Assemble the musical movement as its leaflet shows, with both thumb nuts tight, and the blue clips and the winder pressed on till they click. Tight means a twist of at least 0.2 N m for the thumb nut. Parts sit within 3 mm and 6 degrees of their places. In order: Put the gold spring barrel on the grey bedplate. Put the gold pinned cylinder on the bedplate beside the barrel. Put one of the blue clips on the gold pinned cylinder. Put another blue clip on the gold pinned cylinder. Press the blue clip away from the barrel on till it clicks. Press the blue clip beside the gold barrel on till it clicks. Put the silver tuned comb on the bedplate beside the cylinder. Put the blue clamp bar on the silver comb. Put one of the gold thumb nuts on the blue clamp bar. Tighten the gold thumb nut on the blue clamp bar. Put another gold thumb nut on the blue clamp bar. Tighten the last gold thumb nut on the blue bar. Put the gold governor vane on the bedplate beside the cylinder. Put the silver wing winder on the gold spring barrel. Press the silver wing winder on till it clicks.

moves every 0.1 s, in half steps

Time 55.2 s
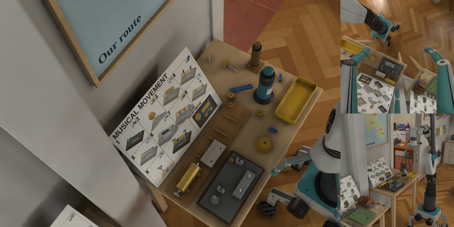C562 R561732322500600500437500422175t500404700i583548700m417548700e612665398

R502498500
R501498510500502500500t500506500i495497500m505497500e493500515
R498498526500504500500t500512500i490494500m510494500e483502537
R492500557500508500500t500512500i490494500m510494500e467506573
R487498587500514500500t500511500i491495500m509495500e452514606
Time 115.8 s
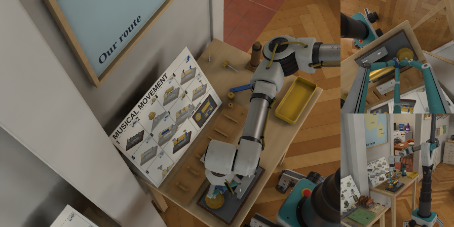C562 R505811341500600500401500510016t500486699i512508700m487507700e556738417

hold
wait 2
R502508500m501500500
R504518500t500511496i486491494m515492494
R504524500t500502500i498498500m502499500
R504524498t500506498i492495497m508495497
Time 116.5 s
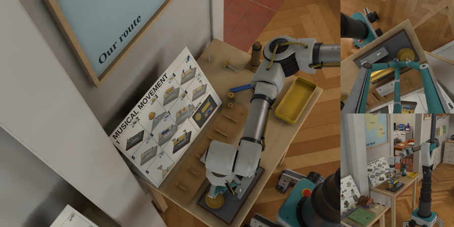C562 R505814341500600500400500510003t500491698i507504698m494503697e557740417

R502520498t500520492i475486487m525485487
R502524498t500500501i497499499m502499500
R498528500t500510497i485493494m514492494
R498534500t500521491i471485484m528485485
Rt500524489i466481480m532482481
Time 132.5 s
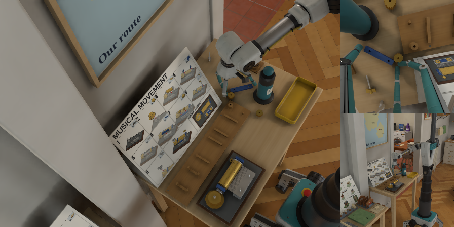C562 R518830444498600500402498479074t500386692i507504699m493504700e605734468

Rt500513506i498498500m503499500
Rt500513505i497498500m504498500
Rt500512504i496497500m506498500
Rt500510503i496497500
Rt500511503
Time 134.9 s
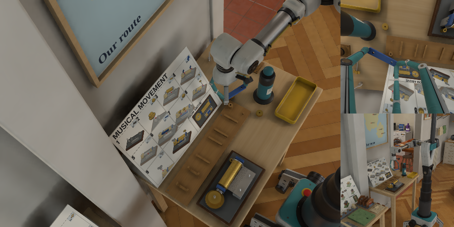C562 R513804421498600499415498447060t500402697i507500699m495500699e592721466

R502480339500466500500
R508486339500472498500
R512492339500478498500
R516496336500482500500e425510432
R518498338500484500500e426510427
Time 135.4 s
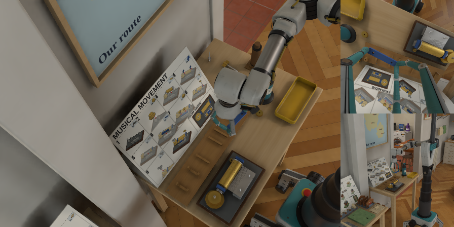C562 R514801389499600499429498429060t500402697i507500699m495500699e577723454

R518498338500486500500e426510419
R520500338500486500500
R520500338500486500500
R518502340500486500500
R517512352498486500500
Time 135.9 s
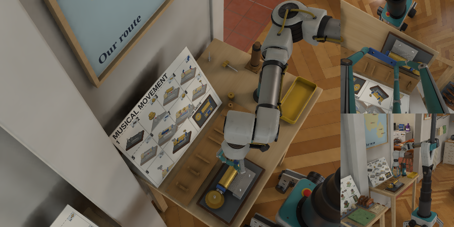C562 R517802353499600499438499422060t500402697i507500699m495500699e561726435

R514526373498488500500
R512542415
R507546455
R505538484
R502522496
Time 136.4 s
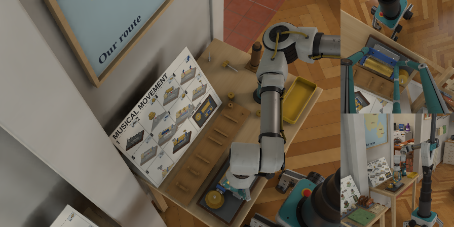C562 R519809337499600498442498419060t500402697i507500699m495500699e556731422

hold
hold
hold
hold
hold
R502504494506500506500
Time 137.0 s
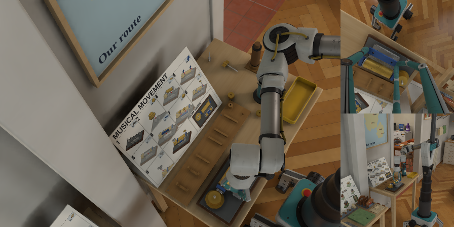C562 R519810337499600498442498419060t500402697i507500699m495500699e556732422

R499510492509500509500
R501514490509500511500
R500514494
R502512498
R500506498
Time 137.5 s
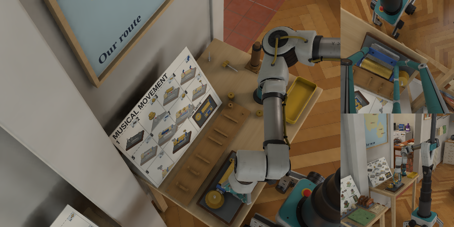C562 R519813336493600502442498419060t500402697i507500699m495500699e555732420

hold
hold
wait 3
R502506498
R502514498
R502518498
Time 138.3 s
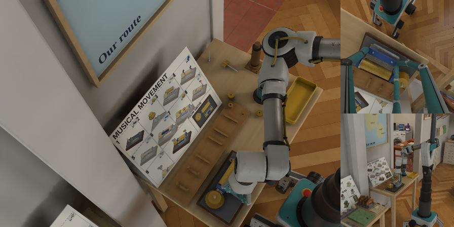C562 R519815336493600502442498419060t500402697i507500699m495500699e555733420

R500516498
R500510498
R500506498
hold
hold
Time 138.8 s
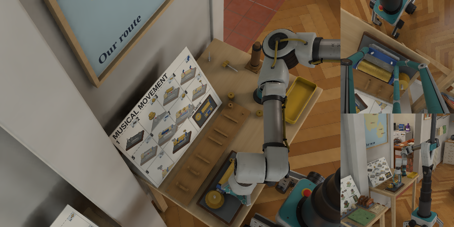C562 R519817336493600502442498419060t500402697i506500699m495500699e556734420

hold
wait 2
Rt500489496i498507501m499506500
Rt500487495i497510502m499510500
Rt500485494i497512503m499512501
Rt500493497i499505501m501502500
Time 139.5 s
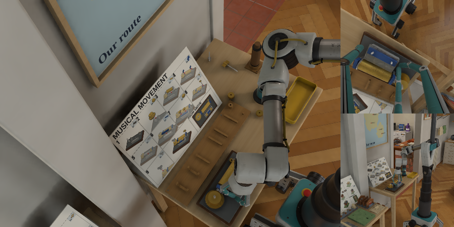C562 R519817336493600502442498419079t500387691i504511701m493511700e556734420

Rt500500501i500496499m501495500
Rt500505503i501493498m502493499
Rt500506504i501494499
Rm501498500
hold
hold
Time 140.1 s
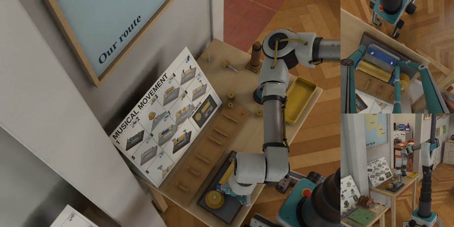C562 R519817336493600502442498419068t500393695i506504700m494503700e556734420

R500480496t500516504i518510500m482510500
R500462498500502500500t500522504
R506448520500510500500t500518503
R516450553500518498500t500503503i497498498m503499498e518474557
R531466596498528498500t500501503i489494496m511494496e543482595
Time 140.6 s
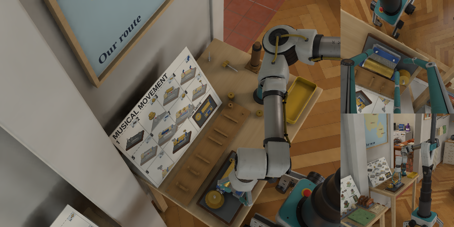C562 R519811338494600502439498421079t500413700i522513700m478512699e556732423

R544484627498536498500t500501499i502501500m498501500e567492621
R553500646498542496500t500506498e586502630
R556506652498544496500t500506498e600504629
R556508652498544496500t500510500e610500624
R556508652498544496500t500511500
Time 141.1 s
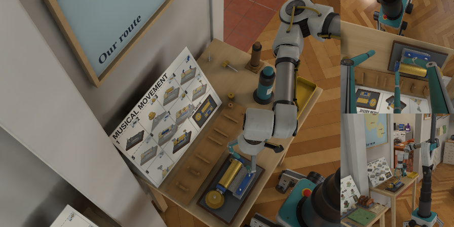C562 R529810367496600501419497441076t500421700i524513699m476513699e573731448

R556508652498544496500t500511500
R556508652500544496500t500511499
R556508650500542496500t500511500
R555510648500542496500t500512500
R551514641500538496500t500513500e633482564
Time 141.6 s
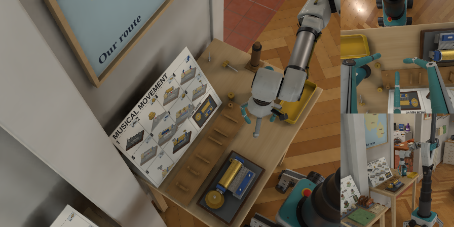C562 R541812398498600500405498468063t500441700i524514699m476513699e600730468

R546520629500534498500t500512500e620486547
R531532596502520498500t500512500e586494530
R517540559502508498500t500512500e553506514
R506534528t500512500e524510504
R499520508t500512500e510506501
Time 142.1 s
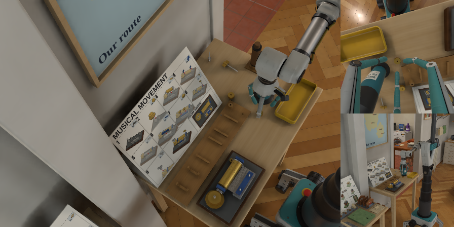C562 R547817417500600500402500482050t500460699i524514699m476513699e617729474

Ri498499500m502499500
Rt500519495i475486491m525486491
Rt500502500i500501500m500501500
Rt500499501i507504502
hold
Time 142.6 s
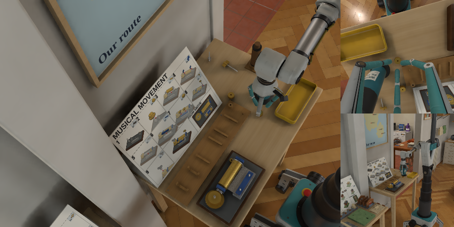C562 R547819418500600501402500481034t500473699i519511699m481511698e617729474

hold
hold
R502514496
R502528496498498500500
R502544494
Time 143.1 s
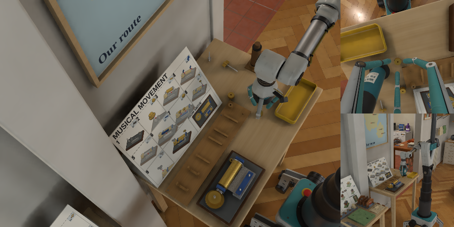C562 R547821417500600501402500481041t500472699i523513700m477514699e617730473

R502550496
R500546496
R502536496
hold
R500508498
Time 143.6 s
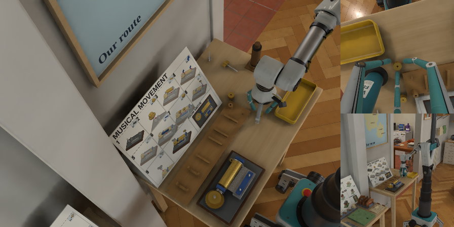C562 R547829417500600500402500480041t500472699i523513700m477514699e617735472

hold
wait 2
Rt500502500i497499500m502499500
Rt500508500i493496500m506496500
Rt500511500i490494500m509494500
Rt500511500i491494500m510494500
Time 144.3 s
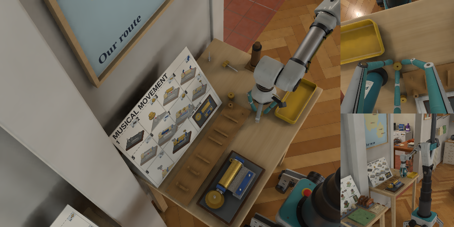C562 R547830417500600500402500481027t500480699i517510700m482510699e617735472

Rt500503499i495497498m504498499
Rt500507497i489494495m510494496
Rt500513495i481489492m518490492
Rt500515495i480489492m519489492
hold
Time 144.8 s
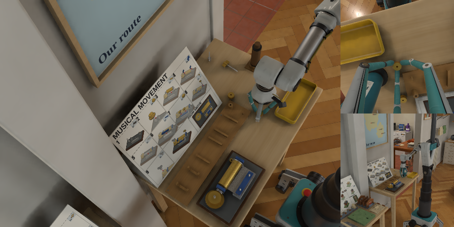C562 R547830417500600500402500481021t500483699i514508699m485509699e617735472

hold
R502478498
R500458496500498500500
R497436486500482500500
R492428471500460500500e475454508
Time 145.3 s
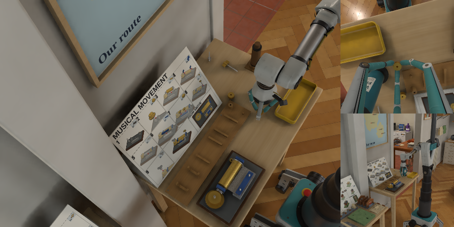C562 R547826417500600500402500480021t500483698i514508699m485509699e617733473

R482438449502426500500
R477456432502398500500
R474472418500380500500
R473480414500372500500
R473482414500370500500e417470470
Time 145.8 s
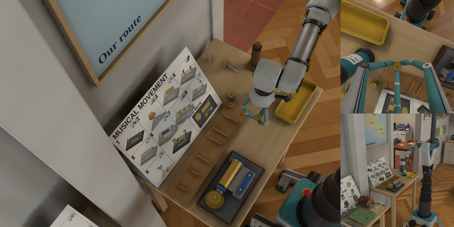C562 R543816404500600500437500423021t500483698i514508699m485509699e604726470

R474482416500370500500e415464466
R474480416500370500500e415462460
R474480416500370500500e419464458
R473480414500370500500e420464454
R473482414500370500500e422464450
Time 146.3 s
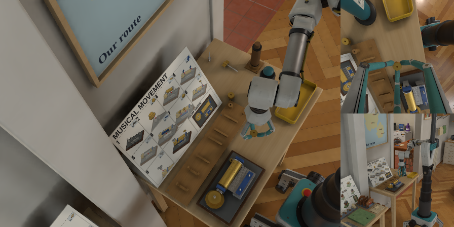C562 R537813387500600500523500403021t500483698i514508699m485509699e585719462

R473482414500372502500
R473482414500372502500
R473482414500370502500
R474482416500370500500
R474480416500370500500
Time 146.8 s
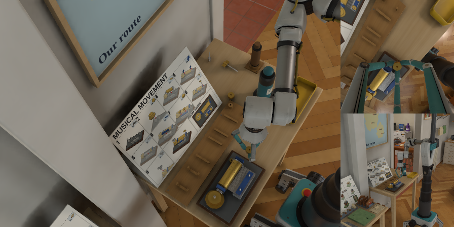C562 R531810370499600500591500458021t500483698i514508699m485509699e570712450

R474480416500370500500
R473480414500370502500
R473482414500370502500
R473482414500370500500
R474482416500372500500
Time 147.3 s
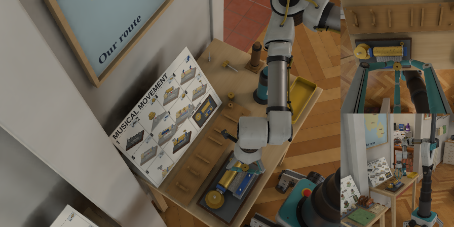C562 R526806355500600500592501538021t500483698i514508699m485509699e558706435

R476488418500376500500
R476498426500388502500
R484518447500418502500
R490536469500452502500
R497534486
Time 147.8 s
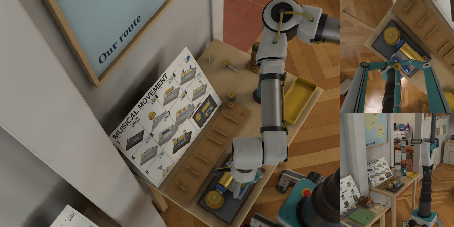C562 R521807341500600500538500593021t500483698i514508699m485509699e551706423

R500522494
hold
hold
R500500498500500500500
hold
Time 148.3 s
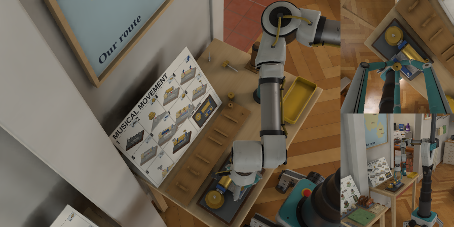C562 R521810340499600500535500594021t500483698i514508699m485509699e551708422

Rt500513496m519488492
R502498498
hold
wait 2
R502504496
R504510494500500498500
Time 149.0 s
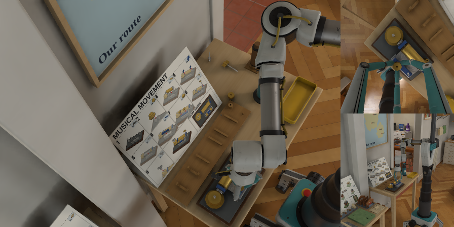C562 R521810340499600500535500594021t500483698i514508699m485508699e551708422

R504514494
R502514496
R502510498
R502506498
hold
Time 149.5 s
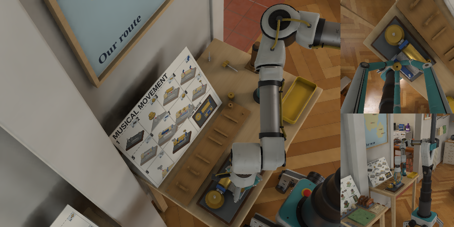C562 R522813340500600500535500594021t500483698i514508699m485508699e551709421

hold
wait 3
R502502498
R502506498
R502508498
R500506498
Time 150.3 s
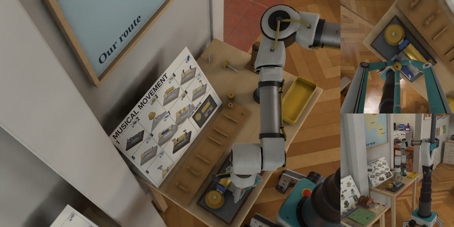C562 R522814340500600500535500594021t500483698i514508699m485508699e551710421

hold
hold
hold
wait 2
R502500498502530500500
R502500498502566500500e500504500
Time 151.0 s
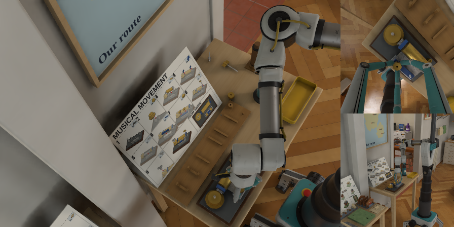C562 R522815340500600500542500591021t500483698i515508699m485509699e551710421

R502500498500604500500
R502498498500630500500
R500500498500644500500
R500500498502650500500
R500500498502652500500
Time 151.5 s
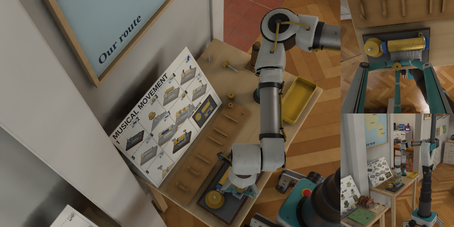C562 R522815340500600500595500532021t500483698i515508699m486509698e552715422

R500498498502652500500
R500500498500652500500
R500498498500652500500
R500498498500652500500
R500500498502654500500
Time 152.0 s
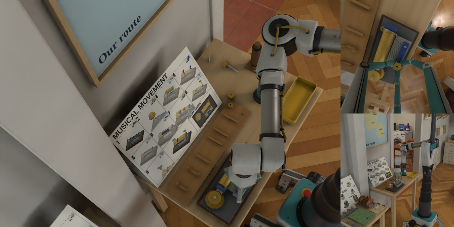C562 R522815340500600500567499425021t500483698i515508699m486509698e554723424

R500500498502652500500
R502498498502652500500
R500498498502652500500i480491492m518487492e514544501
R500498498500654500500
R500500498500654500500
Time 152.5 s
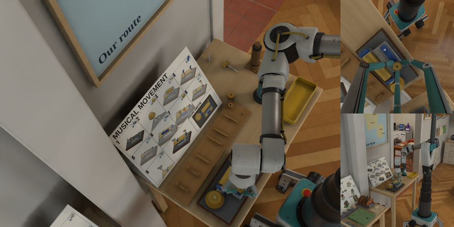C562 R522815340501600500466500406021t500483698i515508699m486509698e557733424

R500498498500652500500
R500498498502652500500
R500498498502652500500
R500498498502652500500e521554490
R502498498502652502500
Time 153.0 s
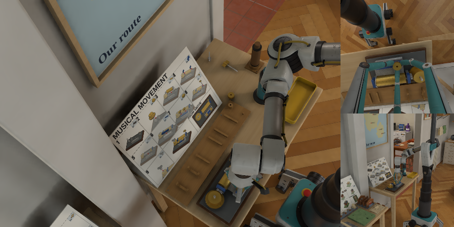C562 R522815340501600500404501473021t500483698i515508699m486508698e561744422

R502498498502652502500
R502498498502654500500e523550484
R502498498500654500500e515530491
R500498498500650500500
R500498498500632502500i479492492m517487492
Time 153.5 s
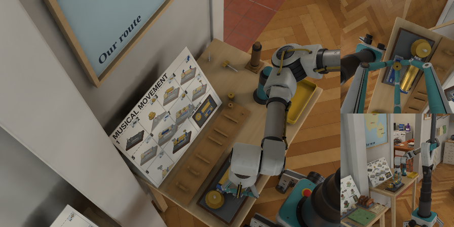C562 R522815340500600500430500572021t500483698i515508699m485508698e565753420

R502498498500608500500e519536485
R502498498502570500500
Ri481490493m518488492
hold
hold
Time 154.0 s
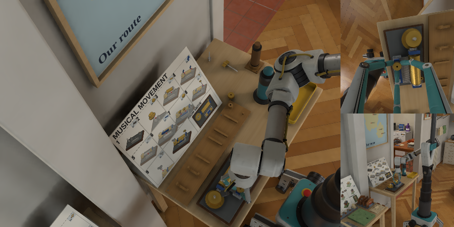C562 R522815340501600500473500596021t500483698i514508699m485508698e567758417

hold
R502498498500496500500t500510497i485493495m514491495
R502498498500492500500t500503499i495498498m505497498
R502498498500486500500t500499500i501500500m499500500
R502498498500476500500t500499500i501500500m499500500
R502498498500454500500t500498500i501501500m499501500
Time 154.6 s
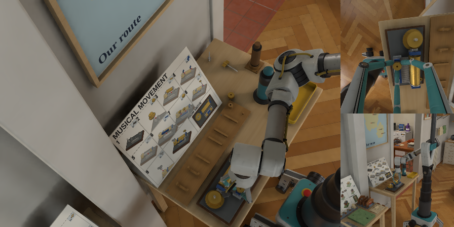C562 R522815340500600500467500594025t500481699i516509699m483509699e567757417

R500498500500428500500t500498500i501501500m498501500
R500498500500396500500t500497500i502501500m498502500
R500498500500374500500t500499500m498501500e474444524
R500498498498360500500t500499500i503501500m499501500
R502498498498354500500t500499500m499501500
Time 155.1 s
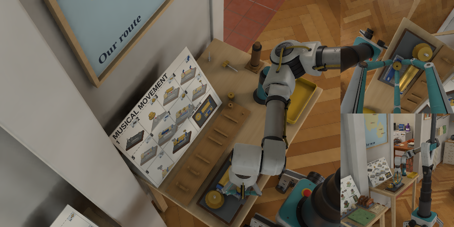C562 R522815340500600501414500551030t500478699i519511699m481510699e563749421

R502498498498350498500t500498500m499501500
R502498498500350500500t500498501
R500498498500350500500e477438508
R500498498500350500500
R500498498500350500500
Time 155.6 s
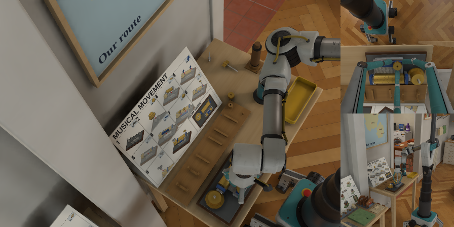C562 R522815340500600500408500460034t500476700i520511699m480511699e558737424

R502498498500350498500
R502498498500352500500m499501501
R500496498500352500500
R500498498500350500500
R500498498500350500500
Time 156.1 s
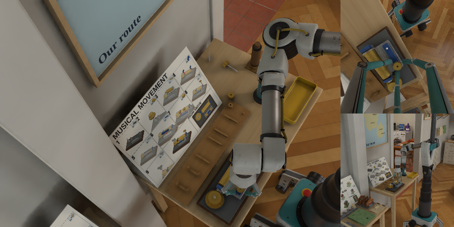C562 R522814340500600500499500400035t500476700i520511699m479512700e555727424

R500498498500350500500
R502498498500350500500
R502498498500350500500e487454493
R502498498500350500500
R500498498500350500500
